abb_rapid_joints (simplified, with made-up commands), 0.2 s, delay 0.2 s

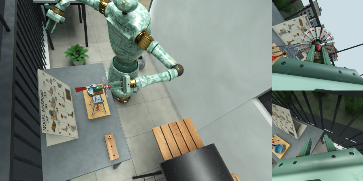R joints 111 60 -75 118 -136 87 21, 599 -233 318, 69 18 -70, 25 -97 0, 43. L joints 133 102 -124 124 24 4 -70, 547 373 305, 90 -44 0, -25 -52 81, 20. Torso joints 197. Base. Camera 929 761 1144, -49 -27 -83, -71 68 20
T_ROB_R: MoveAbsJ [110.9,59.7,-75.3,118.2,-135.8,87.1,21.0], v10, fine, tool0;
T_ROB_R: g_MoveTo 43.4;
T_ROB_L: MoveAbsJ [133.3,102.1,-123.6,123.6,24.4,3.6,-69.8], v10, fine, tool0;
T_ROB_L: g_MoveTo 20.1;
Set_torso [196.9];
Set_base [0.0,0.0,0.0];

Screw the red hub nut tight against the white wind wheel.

T_ROB_L: MoveAbsJ [138.9,102.9,-128.3,123.6,1.5,3.2,-93.1], v150, fine, tool0;
T_ROB_L: g_MoveTo 30.1;
